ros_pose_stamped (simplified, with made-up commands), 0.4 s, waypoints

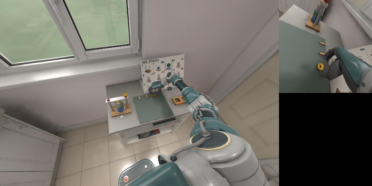R 548 -396 59, -1 2 -100, 56 83 1, 42, tips 15 18 125, 24 76 125, 6 75 125, -10 40 66, -21 39 60. Base. Head -26 51. Camera 122 -39 735, 56 -27 -78, -44 -90 0
pose: {position: {x: 0.5484, y: -0.3963, z: 0.0587}, orientation: {x: -0.293, y: -0.956, z: -0.006, w: 0.005}}
gripper: {position: 0.0424}
thumb: {thumb_x: 0.0146, thumb_y: 0.0182, thumb_z: 0.1247}
index: {index_x: 0.0236, index_y: 0.0757, index_z: 0.1252}
middle: {middle_x: 0.0065, middle_y: 0.0755, middle_z: 0.1254}
ring: {ring_x: -0.0099, ring_y: 0.0397, ring_z: 0.0657}
little: {little_x: -0.0212, little_y: 0.0389, little_z: 0.0597}
base: {forward: 0.0000, left: 0.0000, turn_left: 0.000}
head: {pan: -0.455, tilt: 0.890}

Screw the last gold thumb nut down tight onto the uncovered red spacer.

pose: {position: {x: 0.5475, y: -0.3979, z: 0.0363}, orientation: {x: -0.272, y: -0.962, z: -0.004, w: 0.002}}
gripper: {position: 0.0425}
thumb: {thumb_x: 0.0147, thumb_y: 0.0201, thumb_z: 0.1247}
index: {index_x: 0.0236, index_y: 0.0748, index_z: 0.1252}
middle: {middle_x: 0.0065, middle_y: 0.0740, middle_z: 0.1254}
ring: {ring_x: -0.0099, ring_y: 0.0398, ring_z: 0.0657}
little: {little_x: -0.0210, little_y: 0.0388, little_z: 0.0598}
base: {forward: -0.0001, left: -0.0001, turn_left: 0.000}
head: {pan: -0.454, tilt: 0.890}
